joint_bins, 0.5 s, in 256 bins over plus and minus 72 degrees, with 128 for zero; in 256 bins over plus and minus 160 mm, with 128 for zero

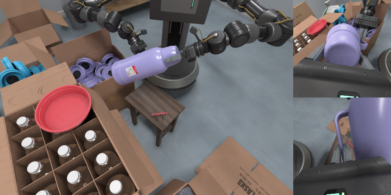R joints 72 55 -83 135 -34 -23 -123, 462 -114 653, 40 72 -57, 89 -15 44, 9. L joints 84 36 -80 108 -35 9 -130, 539 -2 758, 11 -89 -45, -86 14 -49, 92. Torso joints 401. Camera 1130 4 1277, -55 -12 -83, -19 98 -1

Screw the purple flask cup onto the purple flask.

129 128 128 128 127 128 129 1 130 128 125 129 130 127 129 255 126
